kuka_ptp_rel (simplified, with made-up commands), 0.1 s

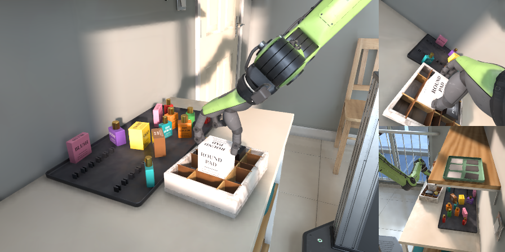R joints 8 40 92 -106 91, 408 -512 896, -5 -3 -100, -17 -99 4, 62, tips 15 8 124, 24 85 125, 6 85 125, -10 43 56. Torso joints 776. Base. Camera 935 -365 1189, -84 -34 -41, -37 93 -1

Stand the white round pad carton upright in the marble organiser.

PTP_REL {A1 -0.38, A2 -0.23, A3 -0.58, A4 0.90, A5 0.29}
GRIP(47.6)
